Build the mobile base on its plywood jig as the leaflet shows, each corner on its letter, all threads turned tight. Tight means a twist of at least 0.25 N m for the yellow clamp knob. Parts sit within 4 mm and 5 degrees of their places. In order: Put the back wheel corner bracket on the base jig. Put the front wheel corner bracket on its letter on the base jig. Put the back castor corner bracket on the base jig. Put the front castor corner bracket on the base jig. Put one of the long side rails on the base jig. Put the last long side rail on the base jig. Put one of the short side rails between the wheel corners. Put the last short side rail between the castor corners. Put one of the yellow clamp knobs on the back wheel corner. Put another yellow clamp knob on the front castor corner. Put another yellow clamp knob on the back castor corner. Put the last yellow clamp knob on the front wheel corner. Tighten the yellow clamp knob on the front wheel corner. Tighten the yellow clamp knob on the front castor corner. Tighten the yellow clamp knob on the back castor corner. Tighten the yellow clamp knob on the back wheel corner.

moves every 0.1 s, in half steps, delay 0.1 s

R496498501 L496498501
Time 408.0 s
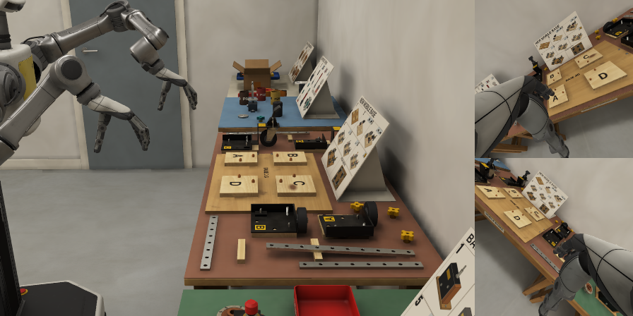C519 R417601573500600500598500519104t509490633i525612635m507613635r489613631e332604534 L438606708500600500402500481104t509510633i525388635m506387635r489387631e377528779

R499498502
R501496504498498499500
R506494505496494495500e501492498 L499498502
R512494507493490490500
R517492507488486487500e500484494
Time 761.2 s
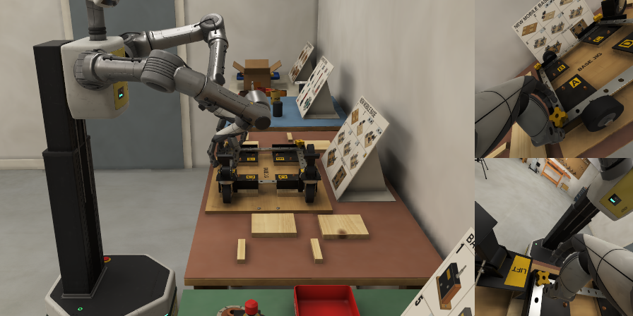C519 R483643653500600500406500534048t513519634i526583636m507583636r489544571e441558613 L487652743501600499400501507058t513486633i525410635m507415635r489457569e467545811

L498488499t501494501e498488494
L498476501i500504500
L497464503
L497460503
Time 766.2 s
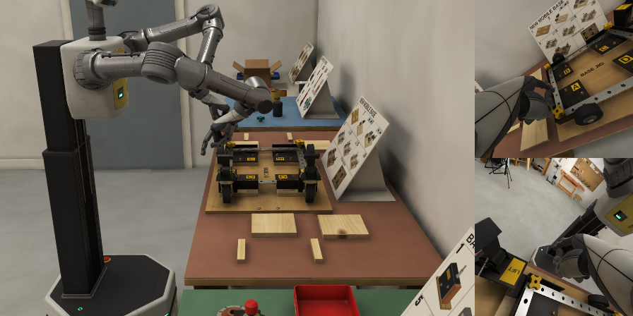C519 R483632654501600500401501511000t527585602i531619631m505544570r490540563e441551615 L475636737500600500401500488000t527415602i531382631m506457571r490459564e465535801

R497492518498448501500 L494498502
R495494516498446501500e522486531 L497498503
R495496516500444500500e519482530
R495498516500442500500
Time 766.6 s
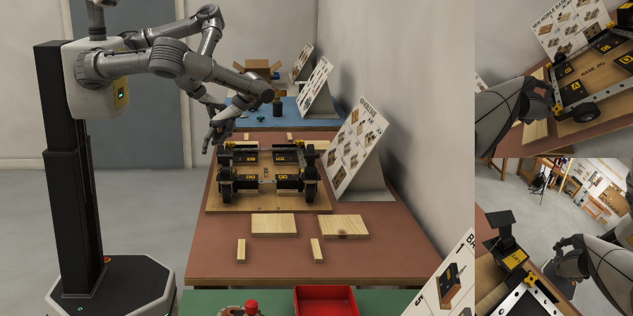C519 R482631657501600500404500473000t527585602i531619631m505544570r490540563e445549620 L473636736500600500401500485000t527415602i531382631m506457571r490459564e465534799

R495498518498442501500
R495498518498442501500
R495498518498440501500
R495498516500440500500
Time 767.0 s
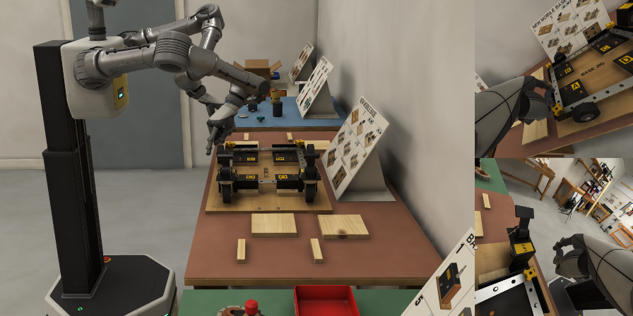C519 R482631660500600500423500436000t527585602i531619631m505544570r490540563e448545624 L473636736500600501401500485000t527415602i531382631m506457571r490459564e465534799

R493498519500442500500
R495496518500442500500
R495496516500444500500
R496498514499452498500
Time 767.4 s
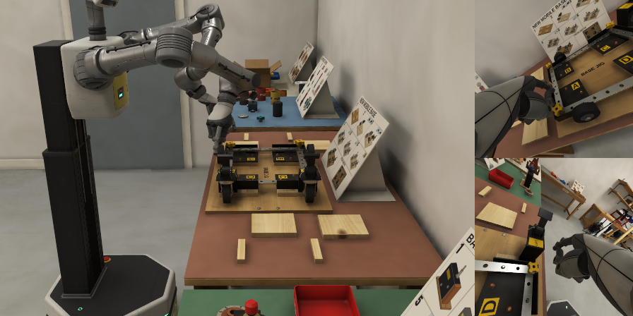C519 R481631663500600500457500410000t527585602i531619631m505544570r490540563e449542627 L473636736500600501401500485000t527415602i531382631m506457571r490459564e465534799

R496498514498458499500
R495498512498464501500e503488511
R495500512500466500500
R497500511500468500500
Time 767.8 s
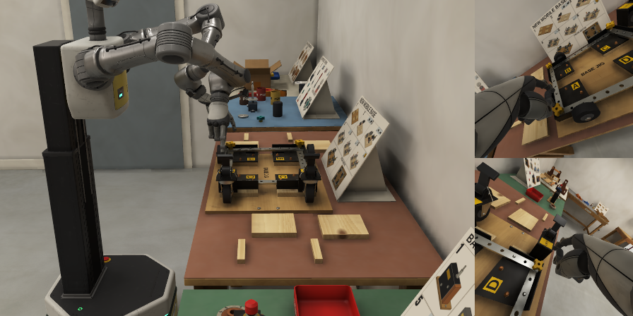C519 R481631666500600499488499401000t527585602i531619631m505544570r490540563e448539628 L473636736500600501401500485000t527415602i531382631m506457571r490459564e465534799

R497500509500468500500
R495502510500468500500
R495504510500468500500
R497508509500468500500
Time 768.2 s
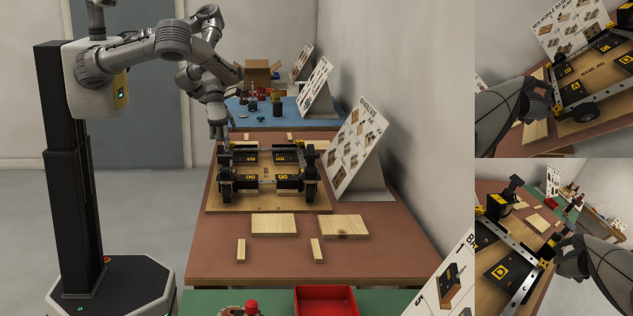C519 R480631667500600500511500401000t527585602i531619631m505544570r490540563e448537627 L473636736500600501401500485000t527415602i531382631m506457571r490459564e465534799

R497512509500472500500
R496518507500480500500
R497516505499488498500
R497510503
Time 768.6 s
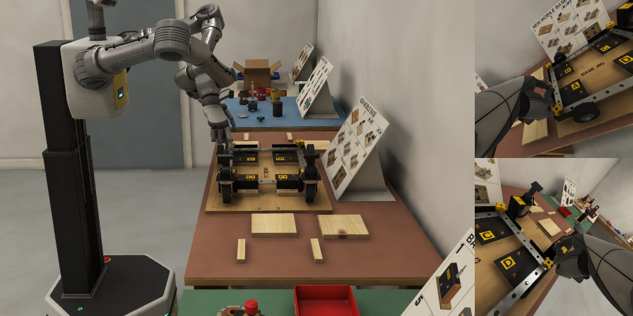C519 R480635669500600500531500405000t527585602i531619631m505544570r490540563e448538627 L473636736500600501401500485000t527415602i531382631m506457571r490459564e465534799

hold
hold
hold
hold
B502500500
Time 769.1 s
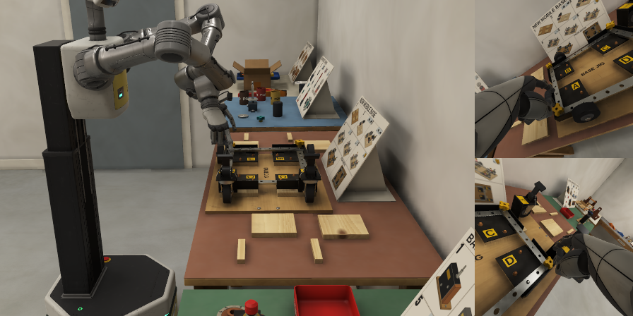C519 R480636669500600500533499405000t527585602i531619631m505544570r490540563e448539627 L473636736500600501401500485000t527415602i531382631m506457571r490459564e465534799

B508500500
B516501500
B525501500
B533502500
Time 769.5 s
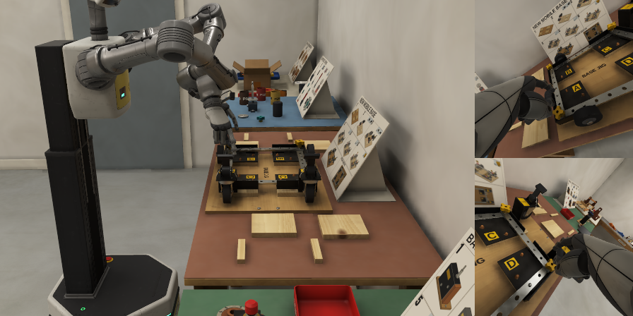C519 R484636669501600500533499405000t527585602i531619631m505544570r490540563e451539627 L477635736500600501401501485000t527415602i531382631m506457571r490459564e469534799

B540502500
B546502499
B549502499
B551503499
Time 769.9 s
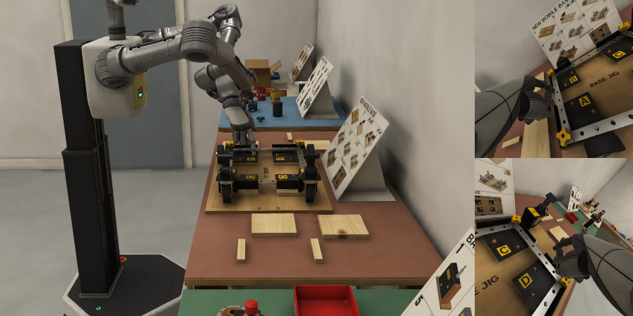C519 R504636669500600500532499405000t527585602i531619631m505544570r490540563e472539627 L497636736500600500401500486000t527415602i531382631m506457571r490459564e490534800

B552503500
R497496503 B552502500
B549502500
B544502499
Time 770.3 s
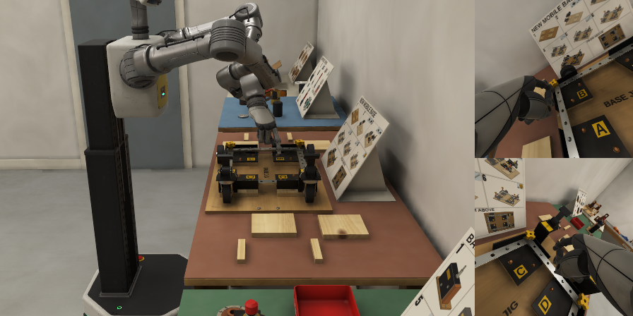C519 R523636670500600499532499405000t527585602i531619631m505544570r490540563e488539628 L516636737500600500401500486000t527415602i531382631m506457571r490459564e506534800

B538502499
B532502500
B524501500
R497496503500500500500 B515501500
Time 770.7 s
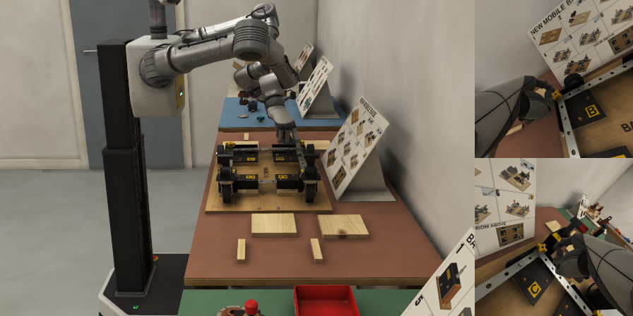C519 R538636670500600500532499405000t527585602i531619631m505544570r490540563e504538628 L531636737500600501401500486000t527415602i531382631m506457571r490459564e522534800

B506500500
hold
hold
hold
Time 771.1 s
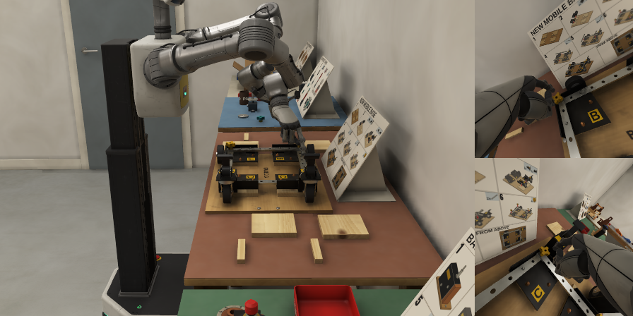C519 R540635670500600500532500405000t527585602i531619631m505544570r490540563e508538628 L533635737500600501401500486000t527415602i531382631m506457571r490459564e526534800

hold
hold
hold
hold
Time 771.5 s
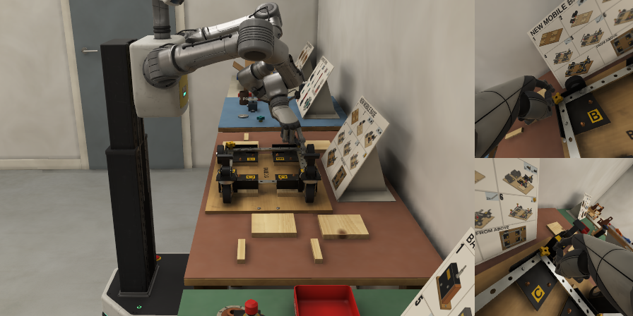C519 R540636670500600500532500405000t527585602i531619631m505544570r490540563e508539628 L534636737500600501401500486000t527415602i531382631m506457571r490459564e526534800

hold
R497512503 L496512501
R499526502 L498526501
R499534502 L498536501
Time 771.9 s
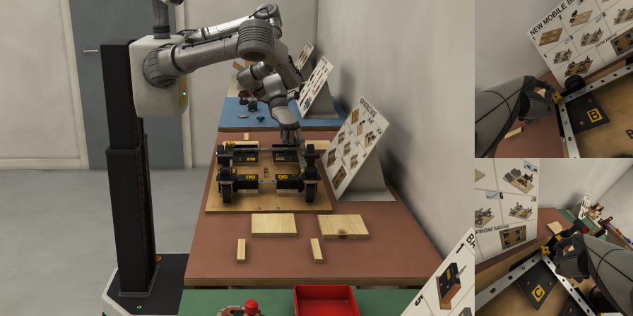C519 R540637670500600500532500405000t527585602i531619631m505544570r490540563e508539628 L533637737500600501401500486000t527415602i531382631m506457571r490459564e526535800

R499534502 L498534501
R497520503 L496520501
hold
hold
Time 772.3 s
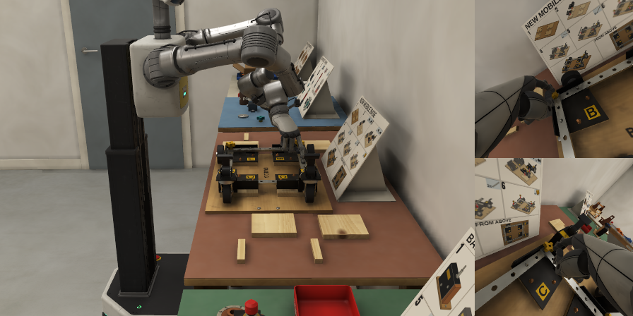C519 R540643671500600500532500405000t527585602i531619631m505544570r490540563e510543630 L533643737500600501401500486000t527415602i531382631m506457571r490459564e528540798

hold
hold
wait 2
R496508499 L494508508498498501500
R494518495 L492518515
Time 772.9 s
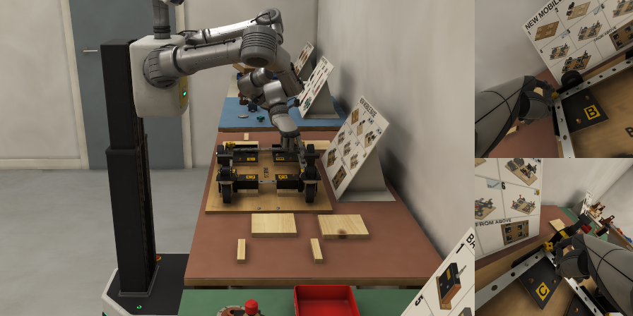C519 R540643671500600500532500405000t527585602i531619631m505544570r490540563e510544630 L533643737500600500401500486000t527415602i531382631m506457571r490459564e528540798

R494528494 L491530517
R494532495 L492534515
R496532499 L493534511
R501524502 L496528507
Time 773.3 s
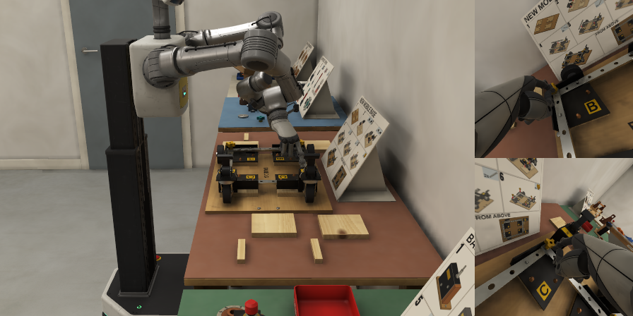C519 R539650669500600500532500405000t527585602i531619631m505544570r490540563e511548630 L532649740500600500401500485000t527415602i531382631m506457571r490459564e529546799

R509512508 L500516515
R521504514 L506504527
R538498514 L519498540
R550498506 L534498542
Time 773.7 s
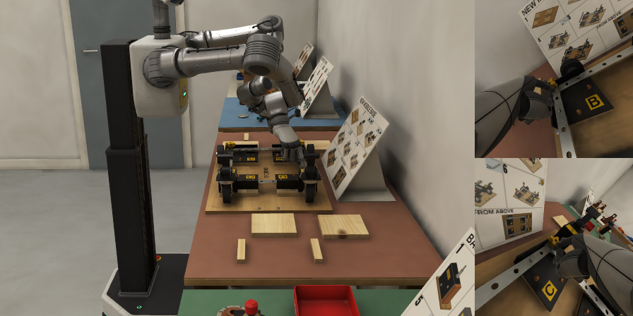C519 R542652671500600500532500405000t527585602i529619631m505544570r490540563e513550632 L533652743500600500401500485000t527415602i532383632m506457571r490459564e529547803

R549498481502498499500 L549500523i499496499
R533498458i502502499 L554500498i499495498
R506498446i503503499 L543498468
R477498446500500500500i501504499 L520496450i501496498
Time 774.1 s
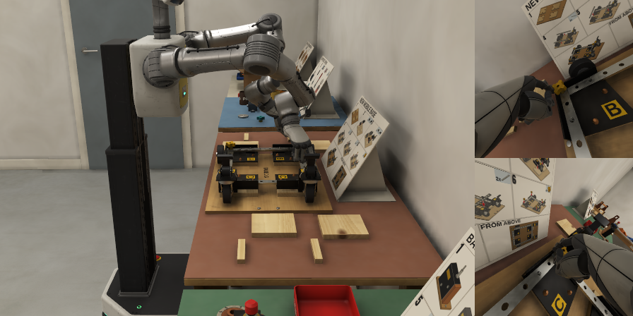C519 R551652668500600500533500405000t527585602i531616632m505544570r490540563e512550630 L541653747500600500401499485000t527415602i530384632m506457571r490459564e529546807

R453498464 L489494445499500498500i502496498
R443496490i498501500e490492488 L465494454i503498499
R446498523i498499500 L448498480
R461496545i497498501 L444500509i502501501
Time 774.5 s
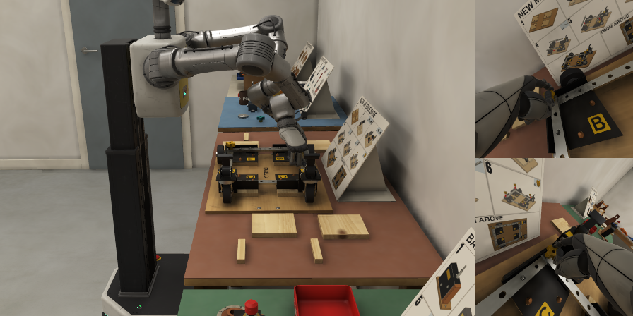C519 R544652660500600501533501406000t527585602i534621630m505544570r490540563e507548624 L541652737500600500401500484000t527415602i530376629m506457571r490459564e529547799

R490498555i497496502 L455500537i500502501
R517498555i498495502 L475500554i498504502
R541498538i500494502 L503500558i497505502
R555498515i501495502 L530502549i496505502
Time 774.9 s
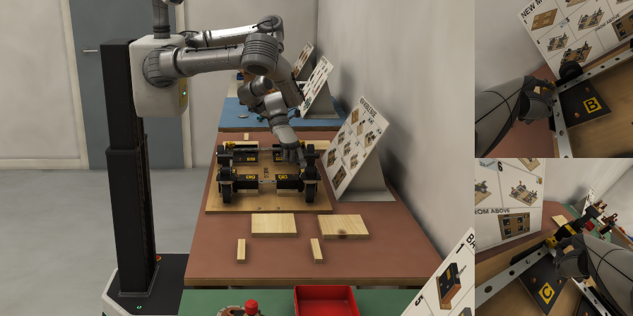C519 R541652669500600500532500405000t527585602i528621630m505544570r490540563e512549630 L533652741501600499401500485000t527415602i536378629m506457571r490459564e529547800

R549498483i502498501 L547500525i496503501e495490531
R533498458i503501500 L554498498i496499500e498494507
R506498444i503502499 L543498468i497498499e502502480
R479498446 L522496449i499497499
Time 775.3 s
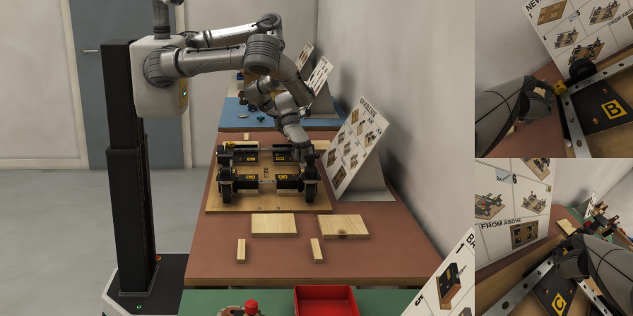C519 R550652668499600500532500405000t527585602i530613633m505544570r490540563e512550631 L541653747500600499401500485000t527415602i530386632m506457571r490459564e528545806

R453500464i500504499 L492498446i501496499
R442498488i499505498 L468496456i502496499
R445498519i498504499 L447496478i502499500
R459498544i497500500 L441498505i502502501
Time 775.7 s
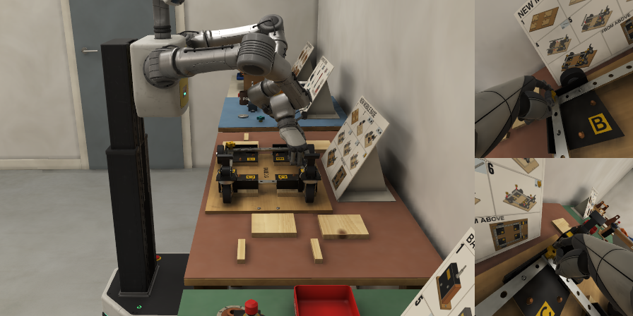C519 R544652660500600501533501406000t527585602i535620631m505544570r490540563e507548624 L542653737500600500401500484000t527415602i528379630m506457571r490459564e529547798

R488498556i496498501 L452500535i503504502
R515498556i497496502 L475500554i502505502
R541496538i499495502 L505500557
R555498515i501494502 L531500547i498502501
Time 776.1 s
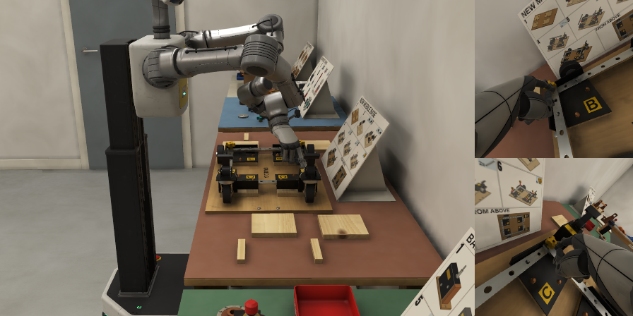C519 R541652669500600500532500405000t527585602i527623630m505544570r490540563e512550630 L533652741501600499401500485000t527415602i534380631m506457571r490459564e529546800

R549498483 L549500523i498500500
R533500458i503500500e489496485 L553498496i498498499
R506498446e478488469 L543498468i498498499
R480498448i504504499 L522496447i500496499
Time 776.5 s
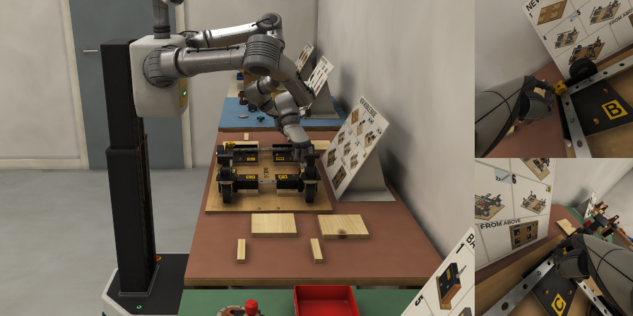C519 R551652668499600500532500405000t527585602i528613633m505544570r490540563e512550630 L541653747500600499401500485000t527415602i530386633m506457571r490459564e528545806

R454498466i502505498 L492496446i501495498
R442498488i501506498 L467496454i503496498
R445498519i499504498 L447496478
R460496541 L441498505i503502501
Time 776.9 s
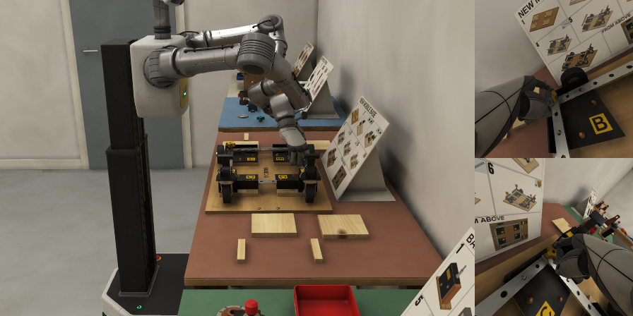C519 R544653660500600501533501406000t527585602i534620630m505544570r490540563e507548624 L542653737500600500401500484000t527415602i529378630m506457571r490459564e529547798

R488496556i497498501 L454500533i502502501
R516498558i497495502 L474500552i500503501
R541498540i499494503 L504500555i498504502e496488543
R555498517i502496502 L529500548i497504502
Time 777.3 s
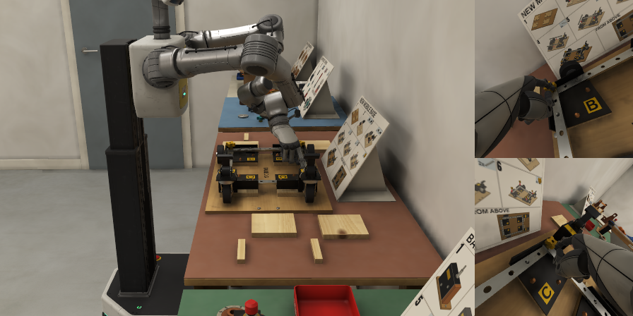C519 R542652670500600500532500405000t527585602i527622629m505544570r490540563e513550631 L533652743500600499401500485000t527415602i535379630m506457571r490459564e529546802

R551498482i503497501 L549500523i497502501
R535500458i503500500 L553500496i497499500
R506498446i504502499 L543498468i498497499
R478498448i503503499 L522496449i500496499
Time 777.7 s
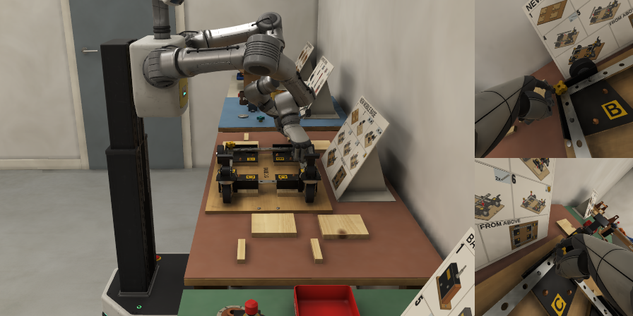C519 R551652666499600500532500405000t527585602i531615632m505544570r490540563e511550628 L542653746500600500401500484000t527415602i529385632m506457571r490459564e529545805

R453498464i501504499 L492496446
R442498488i499504499 L466496456i502497499
R446498521 L447496478i503499499
R461496543e521504529 L440498504i503501500
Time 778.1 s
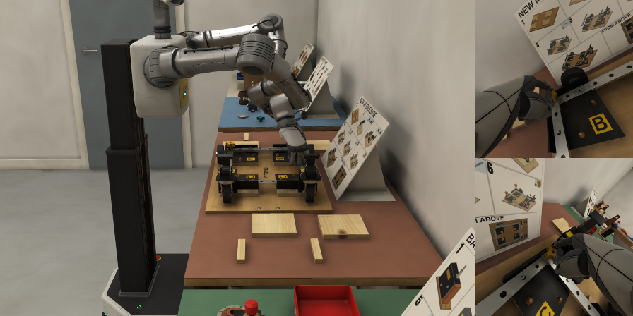C519 R544652660500600501533501406000t527585602i535620631m505544570r490540563e507549624 L542653737500600500401500484000t527415602i528378630m506457571r490459564e529546798

R490496557i497498501e532506544 L452500534i503504502
R511496557i497494502 L470500551i501505502
R517498541i499493503 L486502542i498506502
Ri501493503 L492502523i493506503
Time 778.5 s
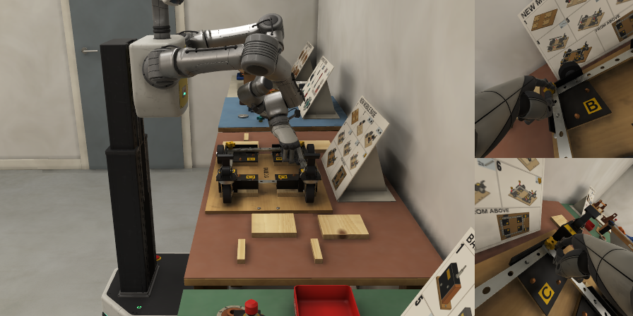C519 R541652668500600500532500405000t527585602i528624629m505544570r490540563e512550630 L533652740501600499401501485000t527415602i538376629m506457571r490459564e529546799

Ri502495502 Li492506503
Li491505503
Ri503499500 Li492504501
Ri502501499 Li494501500
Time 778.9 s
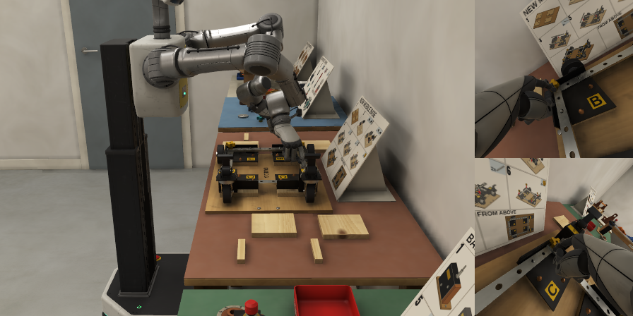C519 R542652671500600500532500405000t527585602i530616632m505544570r490540563e513550631 L532652743501600499401500486000t527415602i534384632m506457571r490459564e529546800

Ri501502499 L499498504i500498499
Ri500502499 L499498504i502496499
hold
Li502497499
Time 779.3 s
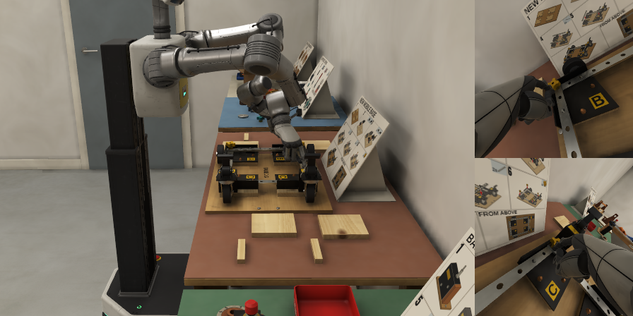C519 R542652671500600500533500405000t527585602i532617631m505544570r490540563e513550631 L532653744500600500401500485000t527415602i530384632m506457571r490459564e529546801

Li502496499
Ri499502500
R509498501 L507500508i502495498
R532498501i499503500 L522500525
R548498492i501504499 L540500530
R548500471i502504498 L557500516i500491497
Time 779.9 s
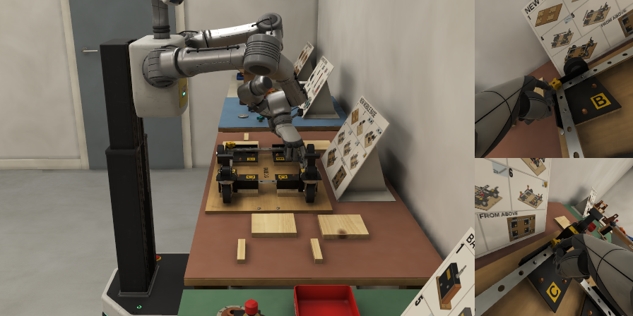C519 R544652671500600501533501405000t527585602i529614633m505544570r490540563e513550632 L534652745500600499401500485000t527415602i532388633m506457571r490459564e529545803

R527502452i503510496 L557500489i501488496
R495500441i501509496 L534498460i500498499
R466496452i500504498 L505496446
R447494476i499499500 L476496449i500502501
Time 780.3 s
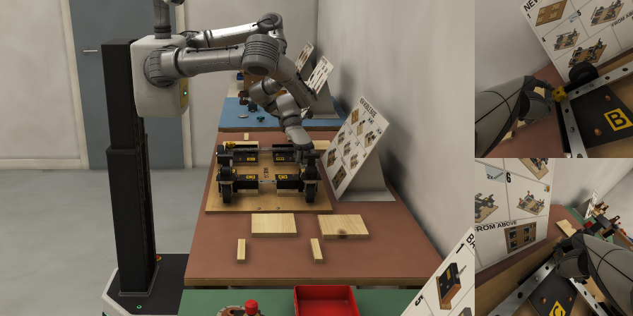C519 R550653663499600500533501405000t527585602i532620631m505544570r490540563e510550627 L544653744500600500401500485000t527415602i532379630m506457571r490459564e529545804

R444496507 L457498467i500502501e502504458
R456498534 L446498494i500504502
R478498551 L450500521i498505502
R504498560i501496502 L465500542i499502501
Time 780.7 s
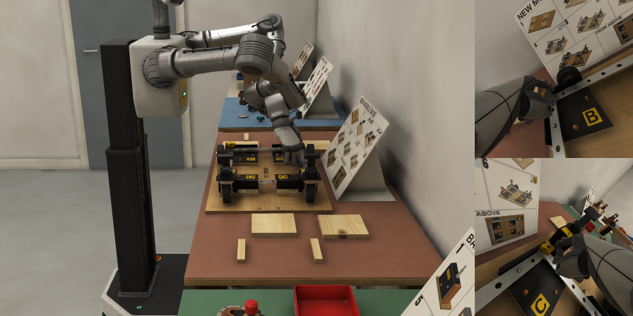C519 R540652662500600500532500405000t527585602i530624629m505544570r490540563e508549624 L537652737500600500401500485000t527415602i532380631m506457571r490459564e529546796

R519494555i503496502e530504545 L476498553
R519490540 L484492549i492505503
R510478526i503494502 L488484537i487505503
R502468512 L494476523i483506504
